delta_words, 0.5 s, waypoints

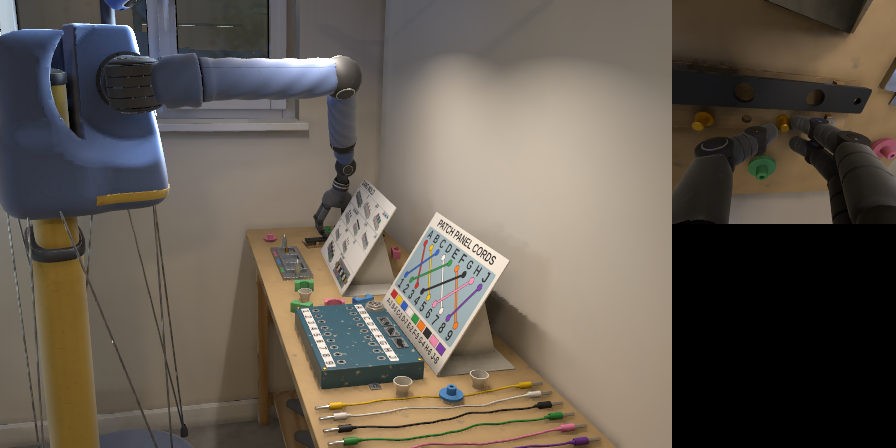R -12 670 2273, -21 97 15, -92 -14 -36, 16, tips 0 -20 176, 15 19 178, -15 18 178. Base. Camera 1566, 1 27 96, 100 -2 0

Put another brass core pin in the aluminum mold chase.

R right 0 tipaway 0 close 12t500507500i500493500m500494500 B500500500
